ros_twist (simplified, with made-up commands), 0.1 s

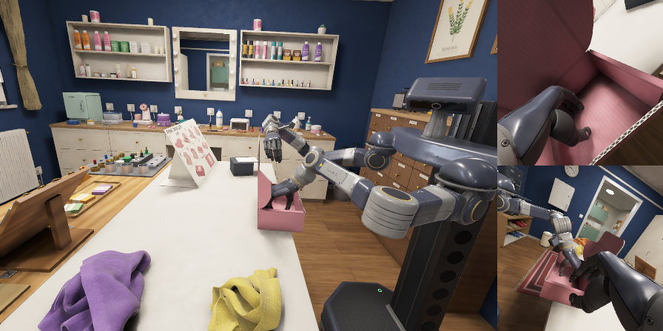R 532 -174 966, -18 46 -87, 17 88 44, 39, tips 15 20 124, 21 74 126, 4 74 126, -13 75 121, -27 77 109. L 542 10 817, 0 0 -100, -98 22 0, 36, tips 15 -21 124, 21 -73 125, 4 -72 125, -12 -73 122, -27 -75 109. Base. Camera 667 796 1251, 0 -95 -32, -100 -1 5

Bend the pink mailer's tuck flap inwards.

right_twist: {linear: {x: 0.113, y: 0.015, z: 0.136}, angular: {x: 0.91, y: 0.82, z: -0.34}}
right_gripper: {position: 0.039}
right_thumb: {thumb_x: 0.000, thumb_y: 0.000, thumb_z: 0.000}
right_index: {index_x: 0.000, index_y: 0.000, index_z: 0.000}
right_middle: {middle_x: 0.000, middle_y: 0.000, middle_z: 0.000}
right_ring: {ring_x: 0.000, ring_y: 0.000, ring_z: 0.000}
right_little: {little_x: 0.000, little_y: 0.000, little_z: 0.000}
left_twist: {linear: {x: 0.000, y: 0.000, z: 0.000}, angular: {x: 0.00, y: 0.00, z: 0.00}}
left_gripper: {position: 0.037}
left_thumb: {thumb_x: -0.011, thumb_y: 0.000, thumb_z: 0.010}
left_index: {index_x: 0.008, index_y: 0.001, index_z: 0.010}
left_middle: {middle_x: 0.000, middle_y: 0.000, middle_z: 0.000}
left_ring: {ring_x: 0.000, ring_y: 0.000, ring_z: 0.000}
left_little: {little_x: 0.000, little_y: 0.000, little_z: 0.000}
cmd_vel: {linear: {x: 0.000, y: 0.000}, angular: {z: 0.00}}
